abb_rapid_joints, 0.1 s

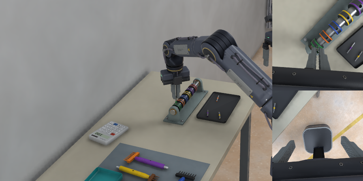R joints -31 30 2 85 -18 77 38, 444 -33 250, 0 0 -100, 0 -100 0, 110. L joints 10 48 0 58 -20 68 -15, 618 342 114, 6 -2 -100, -19 -98 0, 6. Torso joints 539. Camera -886 1056 1032, 83 -30 -47, -38 -92 -9
T_ROB_R: MoveAbsJ [-30.8,29.6,1.6,85.4,-18.2,76.8,38.3], vmax, fine, tool0;
T_ROB_R: g_MoveTo 110.0;
T_ROB_L: MoveAbsJ [10.5,48.0,-0.1,57.9,-19.5,68.0,-15.4], vmax, fine, tool0;
T_ROB_L: g_MoveTo 5.7;
Set_torso [539.3];

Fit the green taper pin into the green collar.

T_ROB_L: MoveAbsJ [10.7,48.2,-0.2,58.6,-19.6,67.0,-15.3], vmax, fine, tool0;
T_ROB_L: g_MoveTo 0.0;
